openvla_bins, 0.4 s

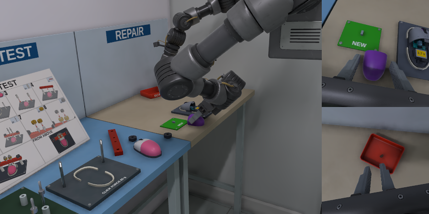R -1 -160 1545, -36 84 40, 24 -33 91, 20. L 141 40 1207, -52 59 62, 57 -30 77, 65. Base. Camera 474, -5 -94 -33

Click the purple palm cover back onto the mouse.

128 128 128 128 128 128 47 128 130 128 128 128 128 58 128 128 128
